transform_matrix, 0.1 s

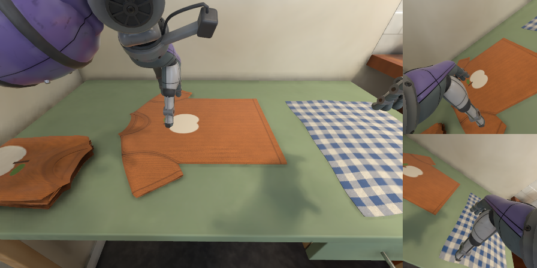R 440 -315 975, 1 4 -100, 100 -4 1, 96, tips 15 -12 123, 21 106 124, 4 106 125, -13 107 122. L 549 58 945, 0 0 -100, -100 0 0, 96, tips 15 12 123, 21 -106 124, 4 -106 125, -13 -107 122. Base. Head 0 39. Camera 220 0 1133, 78 0 -63, 0 -100 0
right matrix: 0.040 0.999 0.011 0.440 0.998 -0.041 0.043 -0.315 0.043 0.009 -0.999 0.975; gripper: 0.096; thumb: 0.015 -0.012 0.123; index: 0.021 0.106 0.124; middle: 0.004 0.106 0.125; ring: -0.013 0.107 0.122
left matrix: 0.000 -1.000 0.000 0.549 -1.000 0.000 -0.001 0.058 0.001 0.000 -1.000 0.945; gripper: 0.096; thumb: 0.015 0.012 0.123; index: 0.021 -0.106 0.124; middle: 0.004 -0.106 0.125; ring: -0.013 -0.107 0.122
base: 0.000 0.000 0.000
head: -0.002 0.680

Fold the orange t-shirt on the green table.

right matrix: 0.101 0.995 0.025 0.448 0.989 -0.104 0.108 -0.332 0.110 0.014 -0.994 0.962
left matrix: 0.000 -1.000 0.000 0.549 -1.000 0.000 0.000 0.058 0.000 0.000 -1.000 0.945
